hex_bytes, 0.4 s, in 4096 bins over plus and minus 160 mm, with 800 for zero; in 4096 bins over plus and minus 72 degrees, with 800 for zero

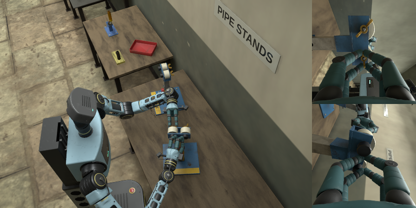R 11 1307 840, 32 -10 94, -29 -96 -1, 0, tips 18 -6 126, 19 6 127, -19 4 126, -19 -5 126. L -17 1316 928, 1 0 -100, -2 -100 0, 0, tips 19 5 130, 19 -9 132, -19 -5 129, -19 8 130. Base. Camera 2375, -6 77 63, 100 8 0

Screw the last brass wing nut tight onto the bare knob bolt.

7FB809800800800800FFF7FA81680380D7FA8298007E77F48008127F57F9805804801804852FFF800800800800800800800800800800800800800800800
